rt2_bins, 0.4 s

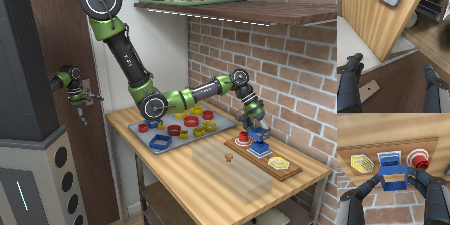R 310 -720 115, 19 -20 -96, 74 67 0, 55, tips 0 -37 145, 12 36 147, -12 36 147. L 457 78 100, 53 -27 -80, -76 27 -60, 126, tips 0 75 145, 12 -74 147, -12 -74 147. Base. Camera -713 -603 682, 88 21 -43, 21 -98 -4

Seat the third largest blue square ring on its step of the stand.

0 127 128 124 128 128 128 172 128 128 128 128 128 128 128 128 128 128 128 128 128 128 128 0 128 128 128 128 128 128 128 128 128 128 128 128
